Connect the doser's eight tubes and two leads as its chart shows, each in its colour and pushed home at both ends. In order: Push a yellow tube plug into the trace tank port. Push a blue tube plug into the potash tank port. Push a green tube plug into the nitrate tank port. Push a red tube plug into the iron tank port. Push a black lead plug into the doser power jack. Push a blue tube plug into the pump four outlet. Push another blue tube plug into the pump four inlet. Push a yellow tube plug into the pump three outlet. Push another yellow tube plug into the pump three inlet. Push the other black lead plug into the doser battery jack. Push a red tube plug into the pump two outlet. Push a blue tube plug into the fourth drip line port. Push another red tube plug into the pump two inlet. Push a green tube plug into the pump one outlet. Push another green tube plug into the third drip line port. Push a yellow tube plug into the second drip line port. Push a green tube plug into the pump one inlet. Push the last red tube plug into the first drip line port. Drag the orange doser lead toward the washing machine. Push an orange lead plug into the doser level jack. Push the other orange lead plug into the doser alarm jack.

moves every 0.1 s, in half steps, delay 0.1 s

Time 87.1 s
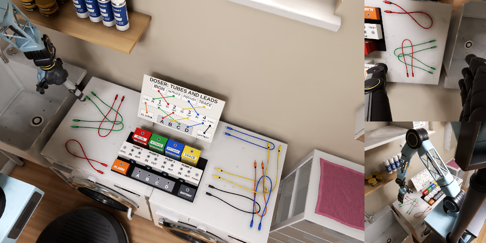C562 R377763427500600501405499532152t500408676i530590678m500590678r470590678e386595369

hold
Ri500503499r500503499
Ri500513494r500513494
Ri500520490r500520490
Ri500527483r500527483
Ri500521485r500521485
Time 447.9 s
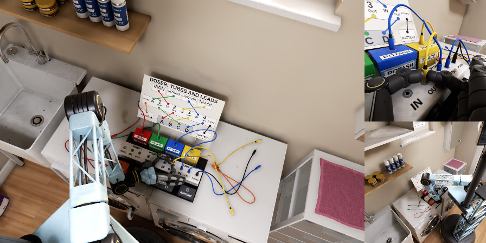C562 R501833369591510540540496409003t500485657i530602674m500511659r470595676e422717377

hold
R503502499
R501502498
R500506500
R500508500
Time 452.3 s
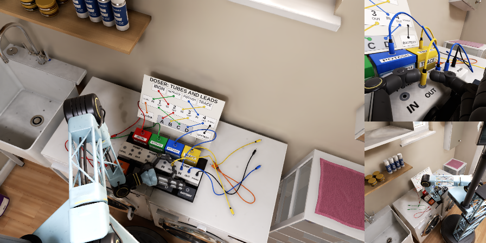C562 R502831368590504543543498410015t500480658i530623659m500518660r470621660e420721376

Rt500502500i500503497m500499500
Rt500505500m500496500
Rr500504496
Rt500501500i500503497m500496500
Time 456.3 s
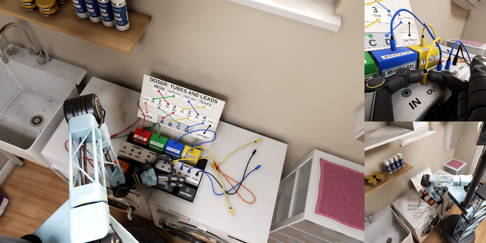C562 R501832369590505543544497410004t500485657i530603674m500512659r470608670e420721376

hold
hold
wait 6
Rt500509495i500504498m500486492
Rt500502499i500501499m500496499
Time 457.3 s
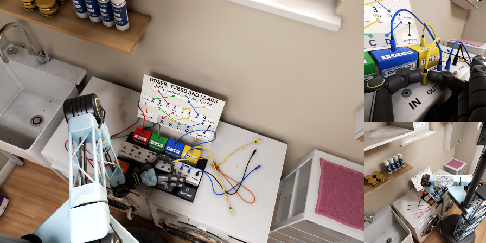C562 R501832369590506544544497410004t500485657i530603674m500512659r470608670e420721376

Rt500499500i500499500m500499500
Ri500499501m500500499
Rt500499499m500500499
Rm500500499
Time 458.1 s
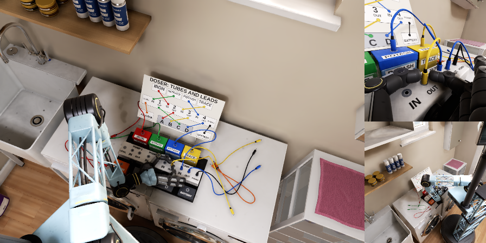C562 R501832369590506544544497410014t500480657i530607671m500517659r470611668e420721376

R497500498i500511492m500501501r500509493
R481500489500500496500i500510492
R464490482501500494500r500504496
R451468477i500503497
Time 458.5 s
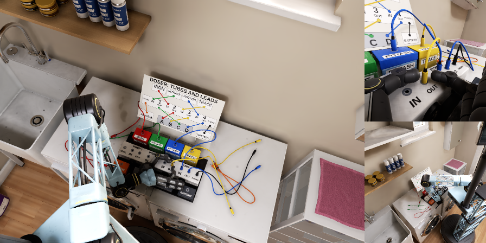C562 R500832368590505544544497410020t500478657i530621660m500521660r470622660e419721376

R449440476500502500500i500502498
R459420479500508504500r500501499
R471408486498512508500i500504497
R489412499496516511500
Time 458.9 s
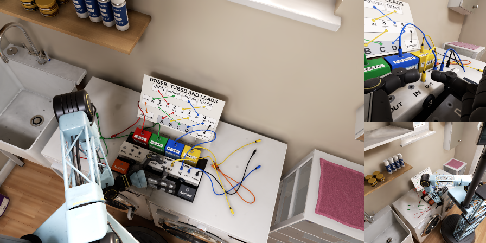C562 R489819363591506541541497409019t500478657i530622659m500520660r470624657e414704374

R512426511497522514500i500502498
R525438521497526517500
R532440525496528519500t500501500m500499500
R536440529496528520500m500498499
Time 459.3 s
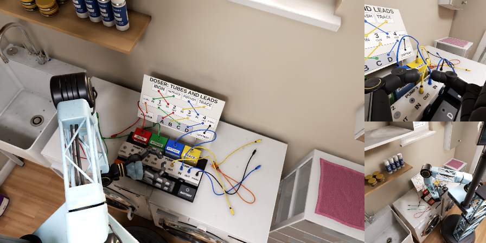C562 R491805365595515529530498404019t500478657i530625657m500520660r470624657e423683373

R544440536497530521500t500503499i500497503m500495498r500497503
R551442540498530524500t500502500i500499500m500498500r500501500
R557438545500532525500i500499501m500497499r500499501
R561432550502536529500t500504499i500496503m500494498r500496504
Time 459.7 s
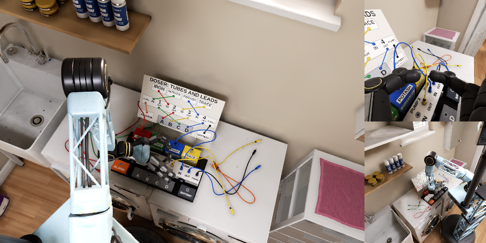C562 R499793371595530508509498400014t500480657i530624658m500517659r470624658e441657366

R565426552504538530500t500500501i500504496m500501501r500501499
R569424552506538531500i500505496
R566428550507538529500i500508493
R556440543508532523500i500504496r500501499
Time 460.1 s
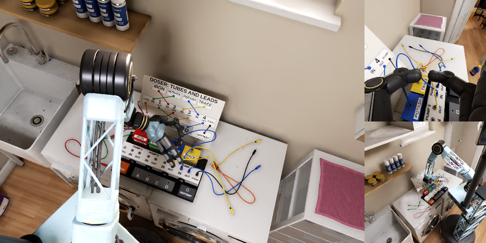C562 R512778381586549484482499402012t500481658i530621661m500516659r470623658e461636353

R542456532506522517500
R521478516504510509500
R507492504
hold
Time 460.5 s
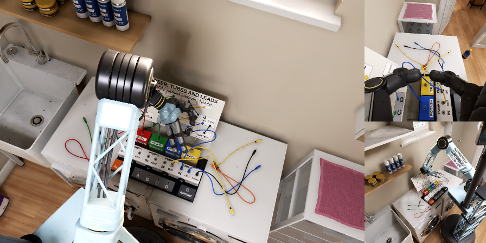C562 R521769388574561472466500406014t500480658i530625657m500518660r470624657e472630345

hold
R520514504503510506500t500498500m500502500
R545530509505522516500
R572544515507532524500
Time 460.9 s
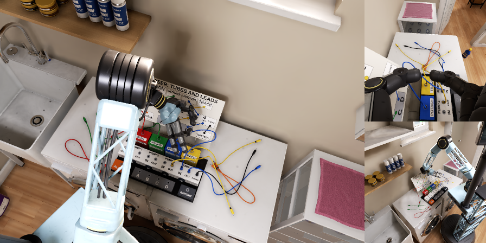C562 R522770388573562472464500407015t500480658i530625657m500518660r470624657e473630345

R586550518511538529500
R598546520516544529500
R611538523519546531500
R620526523524546531500
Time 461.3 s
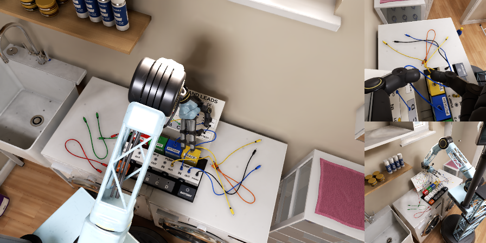C562 R538779392551576459440497420018t500479658i530625657m500520660r470624657e492639346

R624514521527546529500
R622508520528548527500
R622506520530548524500
R622508520532546520500e596552450
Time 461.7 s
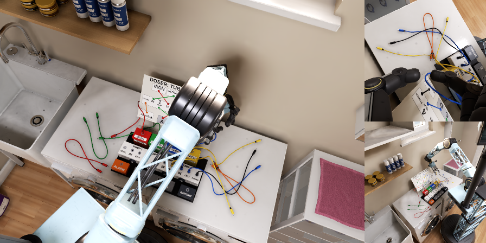C562 R565784397515591463415493448018t500478658i530625657m500520660r470624657e522653337

R620508519535546519500e590554449
R618510518537548516500
R617520517537548511500
R602546513539546508500e588566432
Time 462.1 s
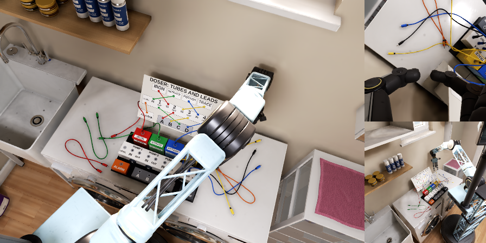C562 R586785402496598480404491474018t500478658i530625657m500520660r470624657e536662329

R584572510538546505500e593576419
R565596506533548502500e585584417
R552610506525550500500e571594425
R544620508515552497500e556608449
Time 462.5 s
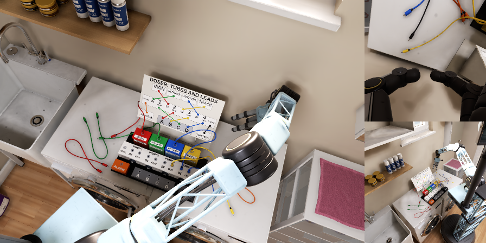C562 R605799405489599507401489505018t500478658i530625657m500520660r470624657e553679316

R543624510508554498500e530608487
R543624510504554497500e508602518
R538622510502552497500e496596528
R527610508502544497500e496592516
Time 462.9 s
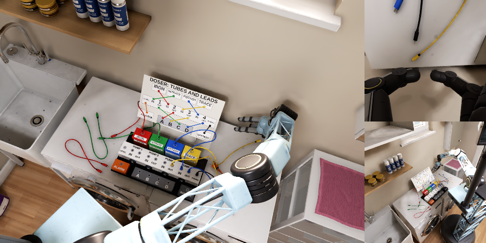C562 R616827407495599516412488546018t500478658i530625657m500520660r470624657e560707314

R517596503501534498500
R507574499501520498500
R501552503
R498528503
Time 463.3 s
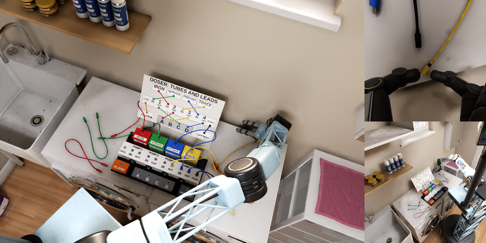C562 R619844407498598517423488563018t500478658i530625657m500520660r470624657e558719316

hold
hold
hold
R497500501
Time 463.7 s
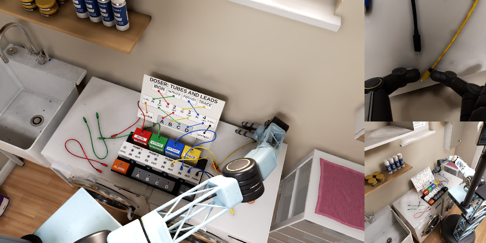C562 R619847408499598518423488563018t500478658i530625657m500520660r470624657e558722317

R495504504497500501500
R495506509495502502500
R494506510494502503500
R495506509495502502500e489526517
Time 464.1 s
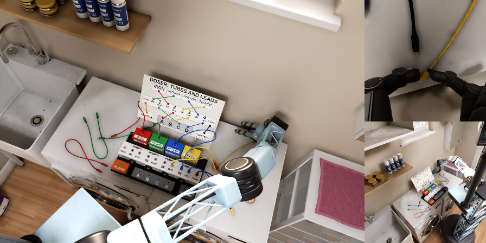C562 R618848409499599516424489564018t500478658i530625657m500520660r470624657e557724318

R496508507497500501500e492526510
R502508505e494524506
R504508505e495520504
R503508504
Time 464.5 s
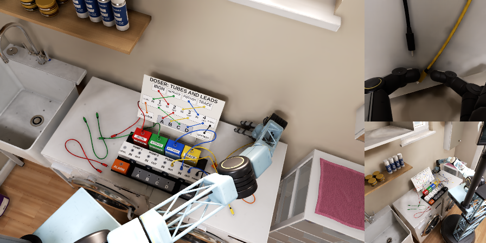C562 R618849410498599514424490564018t500478658i530625657m500520660r470624657e555729321

R503506506t500499500
R498498499
hold
hold
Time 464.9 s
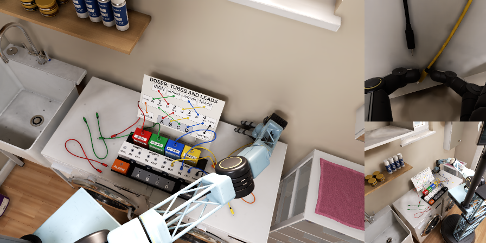C562 R618850411498599513424490564018t500478657i530625657m500520660r470624657e554730321

hold
hold
hold
R500498500
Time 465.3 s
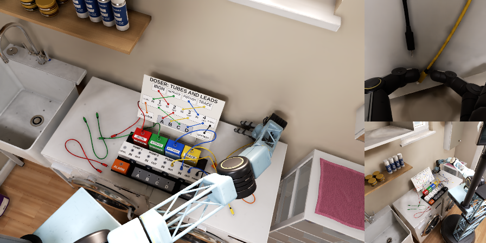C562 R618850411498599514424490564018t500478658i530625657m500520660r470624657e554730321

Rt500502500m500498500
Rt500505500m500495500
Rm500495500
Rt500504500m500495500
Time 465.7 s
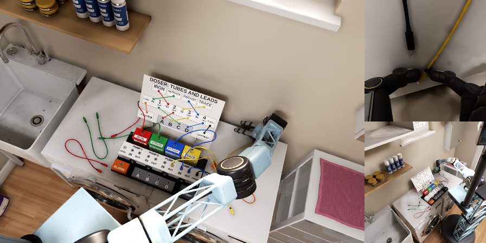C562 R618850411498599514424490564013t500480658i530625657m500517660r470624657e554730321

Rt500504500m500495500
Rm500498500
Rt500501499i500499501m500496498
Rt500506495i500495505m500488492r500495504
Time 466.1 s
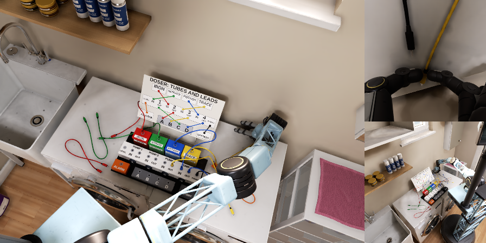C562 R618850411498599514424490564006t500484658i530625657m500513660r470624657e554729321

Rt500511492i500493506m500480487r500493506
Rt500513491i500493506m500479486r500492506
Rt500514492i500492506m500478486r500492506
Ri500492506m500477486r500492506
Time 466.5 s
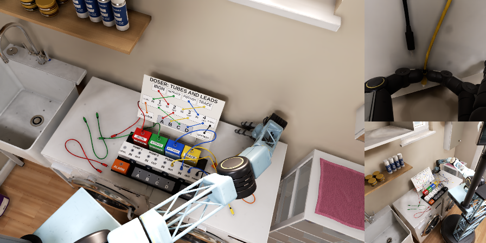C562 R618850411498599514424490564004t500484657i530618663m500512659r470617663e554730321

R500498500i500492506r500492505
R500496500t500514491i500492505r500492505
R500492500i500492505r500492505
R500486500i500493504r500492505
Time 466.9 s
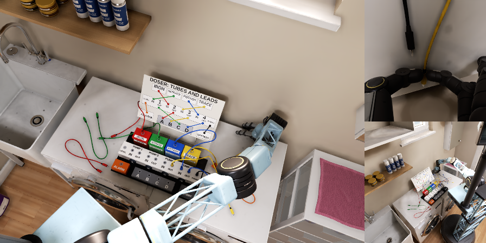C562 R618849411498599514424490564004t500484658i530608670m500511660r470607670e554729321

R501482498i500493504r500492505
R500480500
R500478500
R500484500i500497501
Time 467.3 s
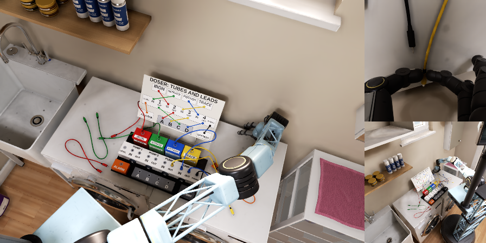C562 R618845411498599514424490564004t500484658i530600674m500511660r470599675e555726320

hold
hold
Ri500497501
R497494501
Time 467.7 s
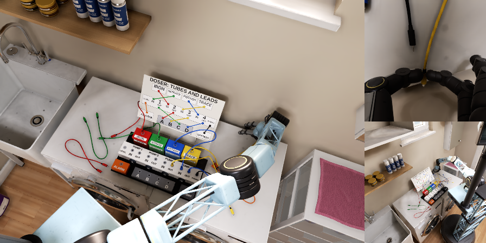C562 R618844411498599514424490564004t500484658i530598675m500511660r470598675e556724320

R498472499499496502500
R496446495495490504500
R481430476488476509500
R462428454479460513500
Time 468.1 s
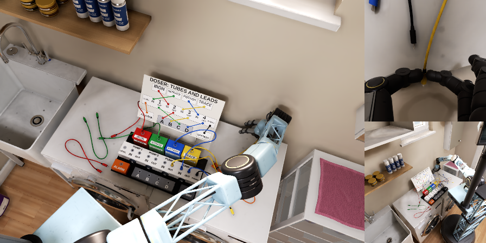C562 R617837410496599511421490560004t500484658i530595676m500511660r470598675e557721319

R446434436473452515500
R440438428472448514500
R433442424470446513500
R431442423467446509500
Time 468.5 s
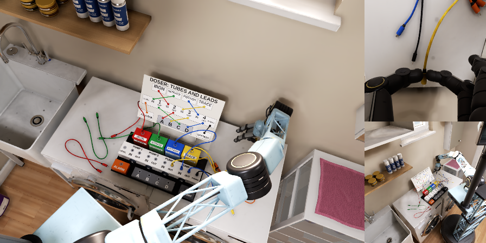C562 R606823396487599491405491531004t500484658i530595676m500511660r470598675e559707315

R432442421467448507500e486416504
R432442421466448504500e478410506
R429442422466448499500e476412505
R426444422465448497500e468410508
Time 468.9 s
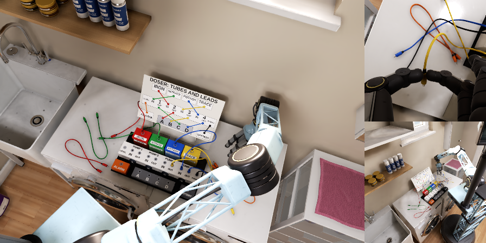C562 R592811379494594465400491495004t500484658i530595676m500511660r470598675e557688314

R424446423464448494500e461410513
R416450428466446490500
R400464445468446487500
R386480462469448485500
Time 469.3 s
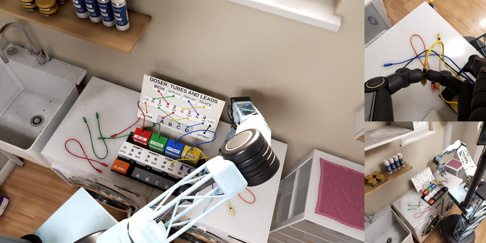C562 R576801363517583447409493459004t500484658i530595676m500511660r470598675e549668315

R377492478470448483500
R375498483474448481500
R372502484478448478500
R375502483480448475500e412500588
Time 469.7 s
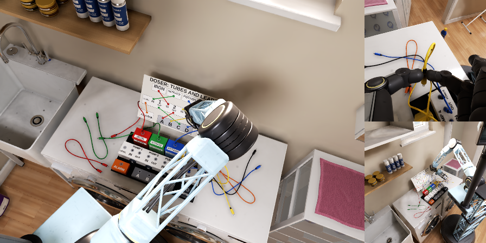C562 R551799359548569446430494429004t500484658i530595676m500511660r470598675e534658328

R378502485482450474500e409514589
R383504483485452473500e418532585
R388502483488452473500e417542584
R392502484491454475500e405550584
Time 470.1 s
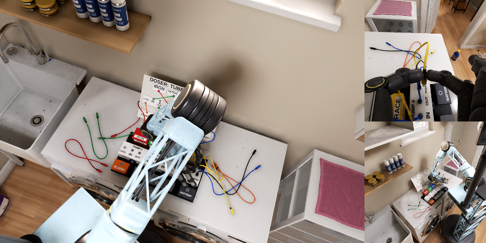C562 R527799356577552463459496409004t500484658i530595676m500511660r470598675e516660346

R395504492494456474500e393554585
R399508505497456473500
R406510521497456473500
R416514545499454472500
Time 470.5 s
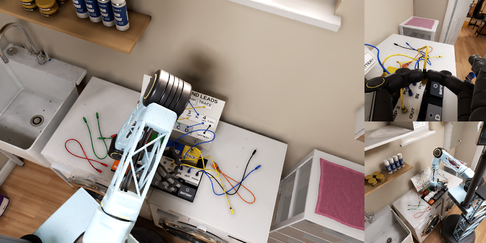C562 R506800356593535490490498400004t500484658i530595676m500511660r470598675e494670363

R423522560502454471500
R438544557507452472500
R456566546508452473500e393628541
R478580527509454475500e413640529
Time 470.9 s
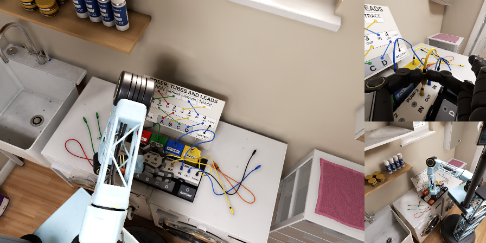C562 R490808369595513527527499404004t500484658i530595676m500511660r470598675e463695378

R497586510511460481500
R508578502507472488500
R511562501503486495500e419566501
R511538501e423528498
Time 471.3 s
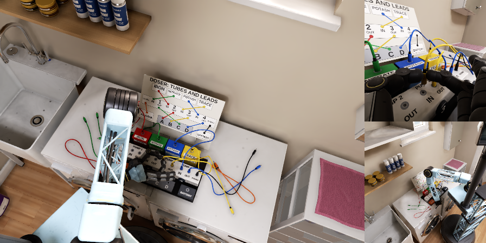C562 R489822371589502546546500411004t500484658i530595676m500511660r470598676e453715380

R502514501
hold
hold
R500500500
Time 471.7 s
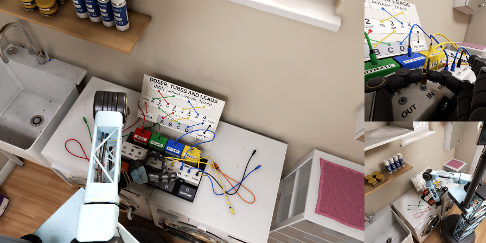C562 R490826371588502547547500412004t500484658i530595676m500511660r470598676e443718380

hold
hold
hold
hold
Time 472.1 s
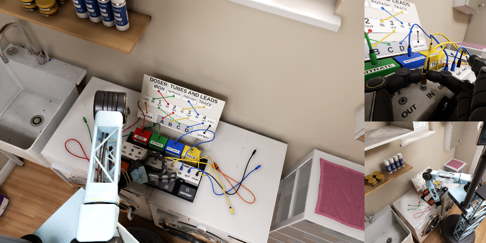C562 R490826371589502546546500411004t500484658i530595676m500511660r470598676e444718380

hold
hold
hold
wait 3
R502502501501502498500e487502499
